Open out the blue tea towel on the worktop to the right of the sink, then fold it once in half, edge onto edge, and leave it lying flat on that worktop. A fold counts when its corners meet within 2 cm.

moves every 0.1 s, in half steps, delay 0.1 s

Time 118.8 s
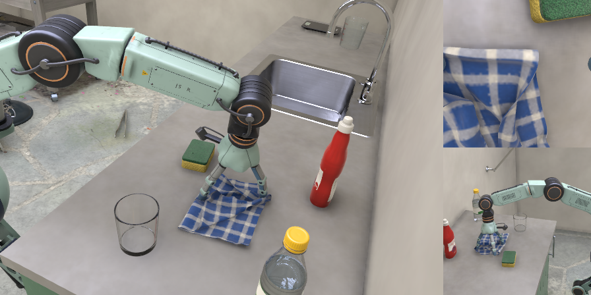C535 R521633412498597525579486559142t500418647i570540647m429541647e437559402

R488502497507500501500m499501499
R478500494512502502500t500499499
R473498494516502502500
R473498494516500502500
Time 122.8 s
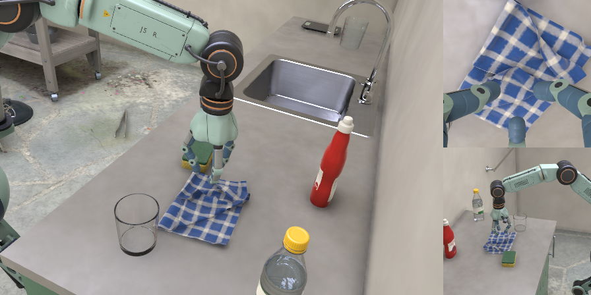C535 R507617399500600500594500466038t500473647i523513646m477513646e421537403

R485516500500570500500
R484514498500568500500
R484514498500564500500
R488510498500546500500
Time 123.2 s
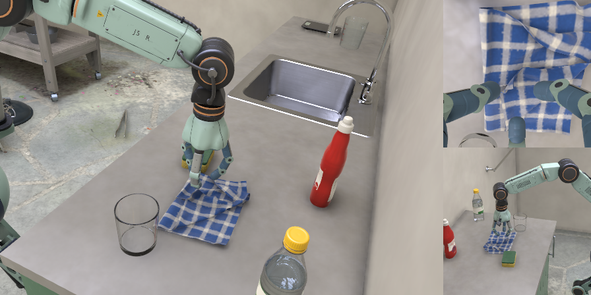C535 R503620399500600500565500424038t500473647i523513646m477513646e419535403

R496504500500520500500
hold
hold
R500514500t500505500i496498500m504498500
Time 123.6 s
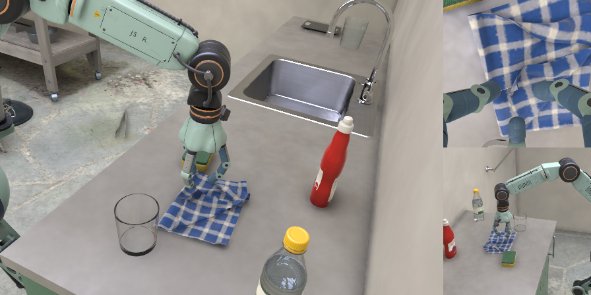C535 R502621399500600500553500415038t500473647i523513646m477513646e418534403

R497530499
R497536499t500502499i498499499m502499499
R499536498t500505498i493496497m507496497
R499534498t500502499i498499499m502499499
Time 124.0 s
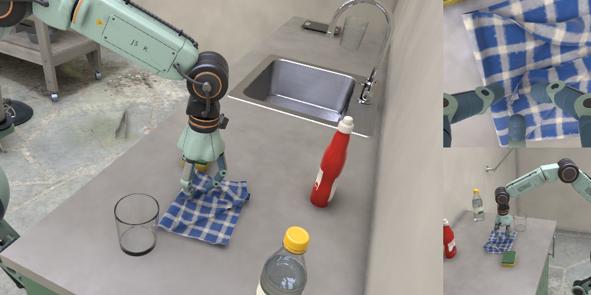C535 R502627399500600500553500415030t500477646i520512646m480511646e419535403

R497528499t500505499i495497499m505497499
R498516501t500505499i495497498m505497498
Rt500504499i495497498
R500500500t500496502i504502502m496502502
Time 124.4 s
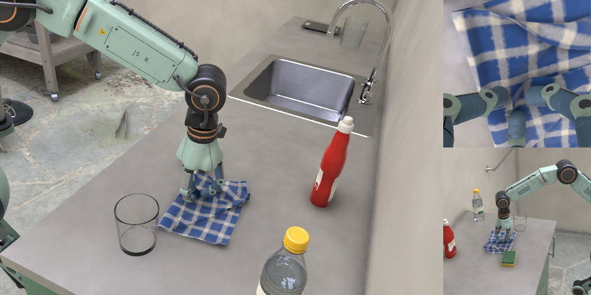C535 R501632399500600500553500415017t500483645i514508644m486508644e421536402

hold
hold
Rt500504500i498499501m502499501
Rt500505500
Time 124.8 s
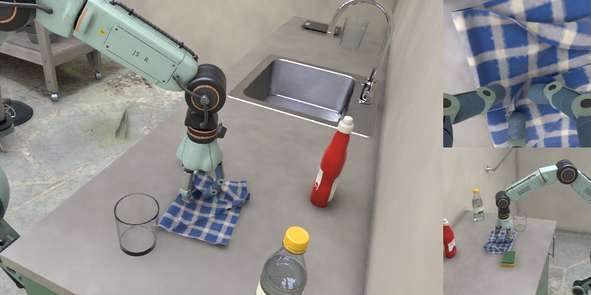C535 R501632398500600500553500415026t500479647i518510646m482510646e421536402

Rt500505500i496498500m504498500
Rt500505500i496498500m504498500
Rt500505500i496498500m504498500
Rt500505500i496498500m504498500
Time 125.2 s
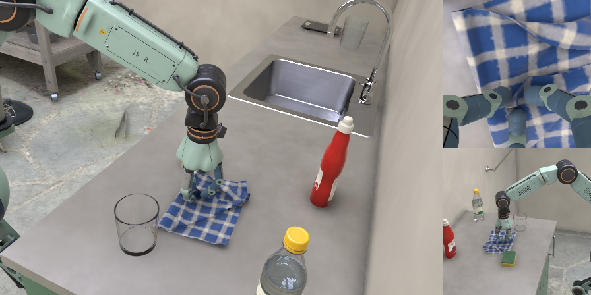C535 R501632399500600500553500415015t500486647i514508647m486508647e421536402

Rt500505500i496497500m504498500
Rt500505500i496497500m504497500
Rt500505500i496497500m504497500
Rt500505500i495498500m505497500
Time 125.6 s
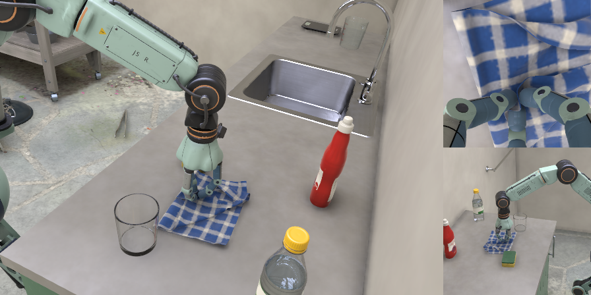C535 R501632399500600500553500415004t500491647i510505647m491506647e421536402

Rt500506500i495497500m505497500
Rt500507499i494496499m506496499
Rt500502498i493495498m507495498
Rt500506497i495496497m505496497
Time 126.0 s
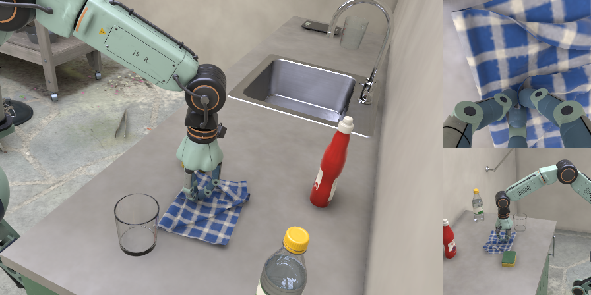C535 R501632399500600500553500415002t500493649i508506649m492505649e421536402

Rt500510495i491494494m509494494
Rt500514494i488492492m513493492
hold
hold
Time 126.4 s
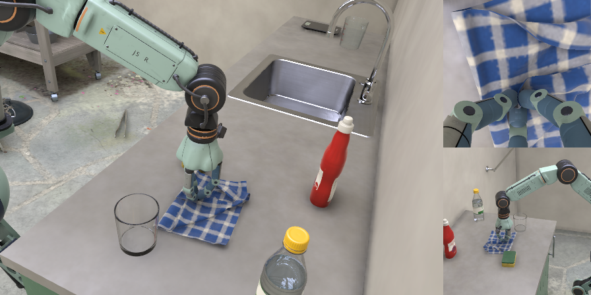C535 R501632399500600500553500415001t500493648i507506648m493506649e421536402

hold
hold
hold
hold
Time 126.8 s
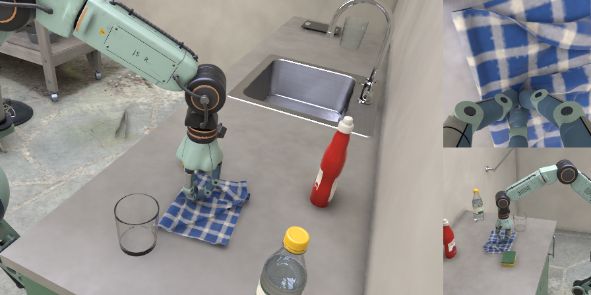C535 R501632399500600500553500415001t500494648i507506648m493506649e421536402

hold
hold
R505488491
R511478480
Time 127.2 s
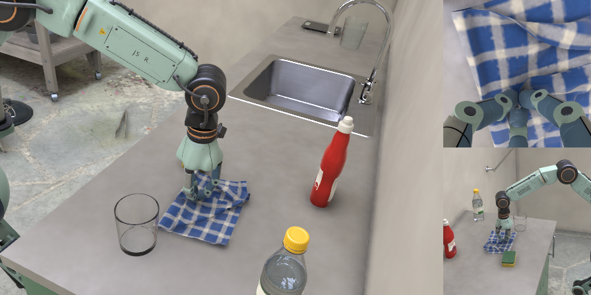C535 R502632398500600500553500415001t500494648i507506648m493506649e421536402

R515474474
R517476473
R515478474
R512484477
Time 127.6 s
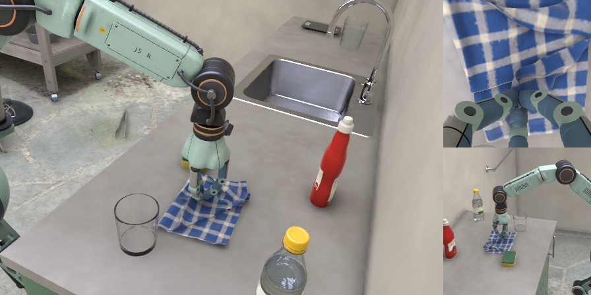C535 R505626393500600500553500415001t500494648i507506648m493506649e422538401

R507490486
hold
hold
hold
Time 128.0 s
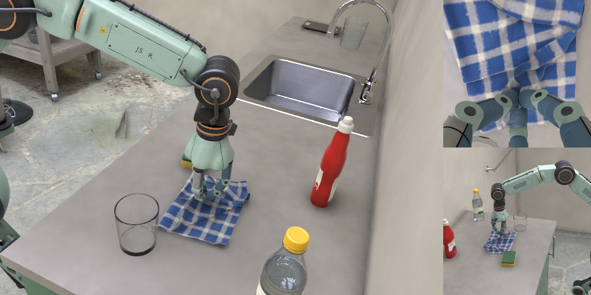C535 R506625390500600500553500415001t500494648i507506648m493506649e422539399

R510496483
R521494463
R527498451
R528502449
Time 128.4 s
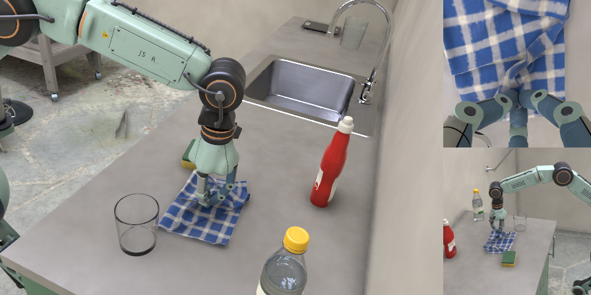C535 R509624385500600500553500415001t500494648i507506648m493506649e424541398

R526510450
R524518450
R525526452
R524530459
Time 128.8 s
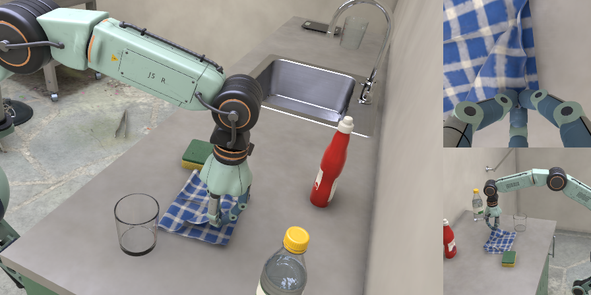C535 R514627373500600500553500415001t500494648i507506649m493506649e430550393

R519532468
R513532479
R507520491
R503506497
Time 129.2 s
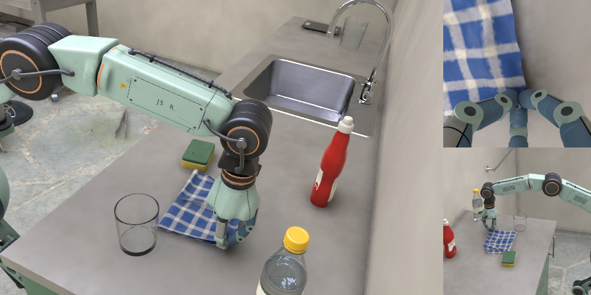C535 R518633367500600500553500415001t500494648i507506649m493506649e434559389

hold
hold
R500498500t500509495i490492493m510492493
Rt500499497i499497496m501498496
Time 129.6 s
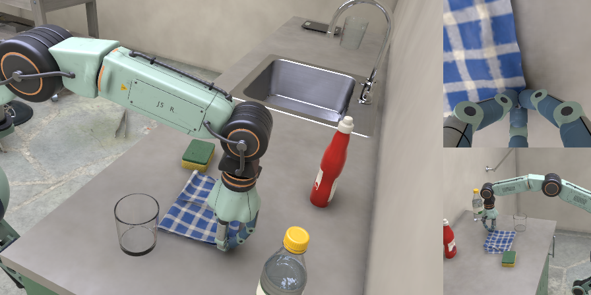C535 R518633367500600500553500415001t500494648i507506649m493506649e435560389

Rt500488498i509503498m491503498
Rt500484499i513506499m488506499
Rt500485500i513507500m487506500
Rt500493500i507504500m493504500
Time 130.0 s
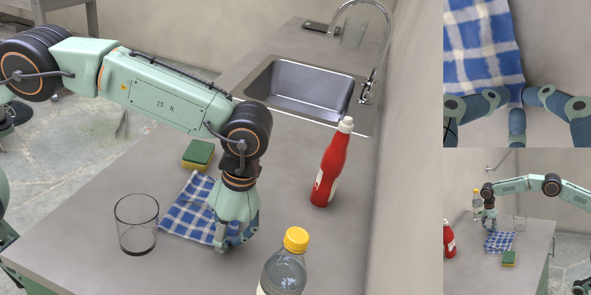C535 R518633367500600500553500415021t500481647i515509646m485509647e434559389

hold
R500496500t500497500i503502500m497502500
R500474500
R500454504500496500500t500498500
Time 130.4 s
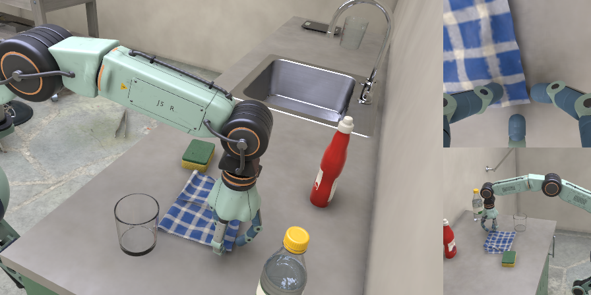C535 R518632367500600500553500415033t500475647i521512646m479512646e434559389

R503450527500476500500i501500500
R507454551500456500500
R510466568500444500500
R511480571500440500500
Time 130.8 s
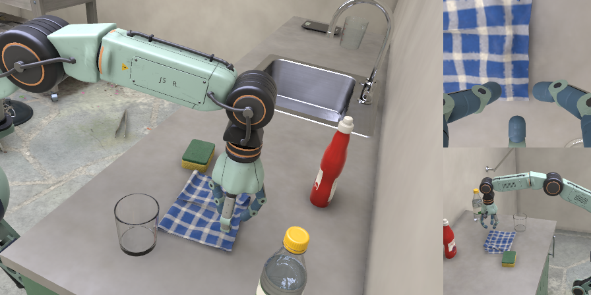C535 R519622375500600500571500430036t500474647i522513646m478513646e434557392

R512488573500440500500
R511488571501440502500
R509488566501444502500
R506490554502454499500
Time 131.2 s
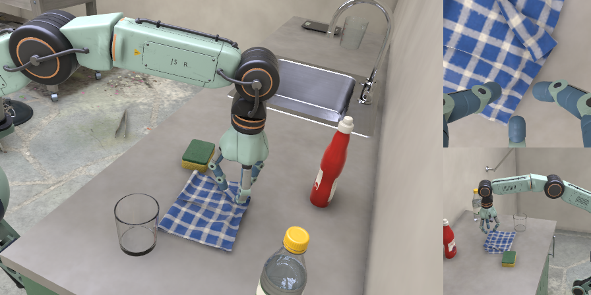C535 R522619391500600499595500469036t500474647i522513646m478513646e435557399

R504494529502476499500
R501498508
hold
R500500500500500500500
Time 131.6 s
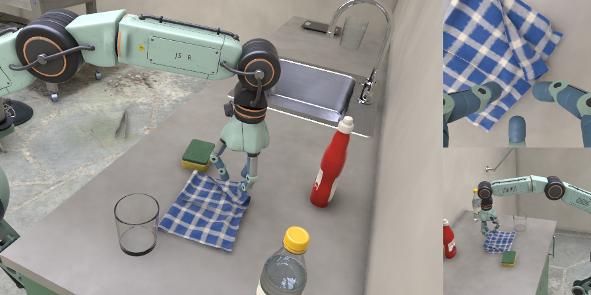C535 R523618396500600500599500484036t500474647i522513646m478513646e436557403

R499500503500496500500t500494500i505503500m495503500
R492508517506480499500t500482500i516509500m484509500
R487518532513462501500t500480500i518510500m482510500
R483524542515448500500
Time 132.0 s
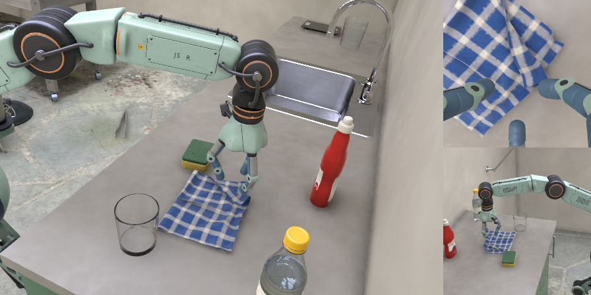C535 R522619399500600503600500495057t500463647i531518647m469518647e435556403

R481526547517442499500
R480526550518440497500
R481528547519442494500i501501500
R484530539517454495500
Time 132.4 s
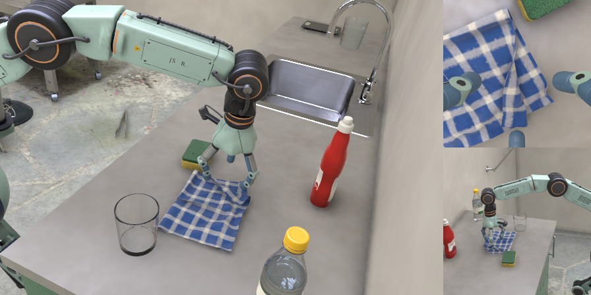C535 R518625410498599515592496538078t500453647i541523646m459523646e433552404

R489534529514466496500
R494530516507480497500
R498526505
R498524501
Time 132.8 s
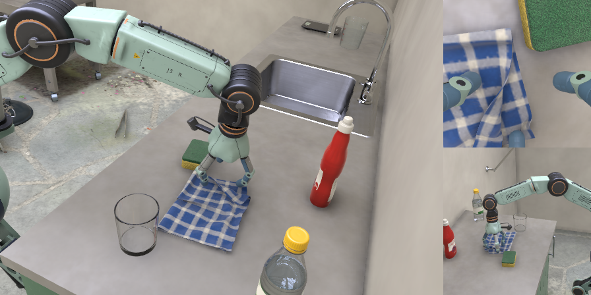C535 R516631415497597522582490557078t500453647i541523646m459523646e433551404

R502522499
hold
R499506498
hold
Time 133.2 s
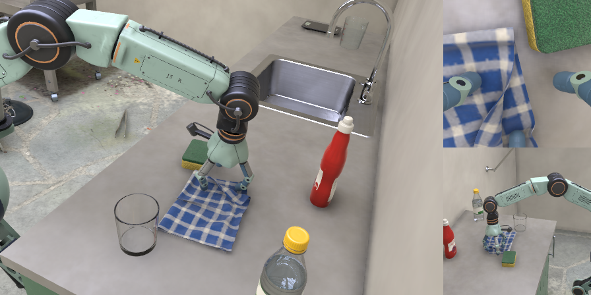C535 R516634415497597522582489557077t500453647i541523646m460523646e433552404

hold
R501504506501502502500t500494500i505503500m493503501
R500502511501506502500t500488500i509505500m487507501
Rt500489500m485509501
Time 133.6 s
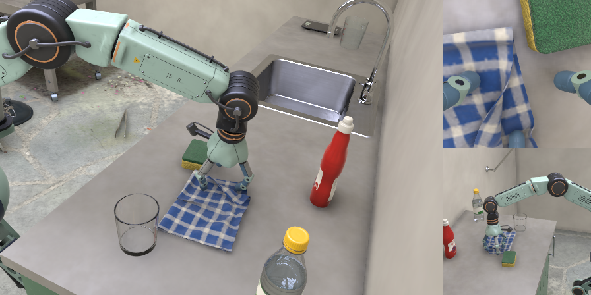C535 R516634416498597522582489556082t500450647i543525646m459523646e433552404

Rt500495500m486509500
Rm488507500
Rm490505499
hold
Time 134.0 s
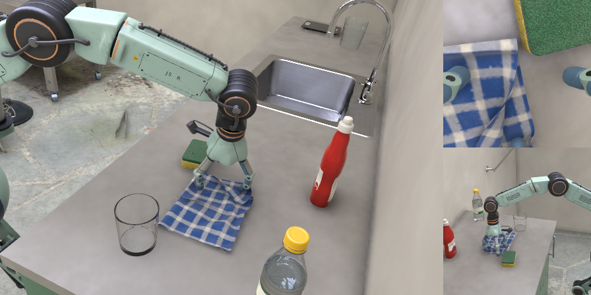C535 R516634416498597522583489555100t500442647i549528646m450530647e433551405

R500506500t500504500i497499500m495501500
R500490500t500513500i489494500m509494501
R500468500t500512500m510493500
R505446487494512502500i489494500m510494500
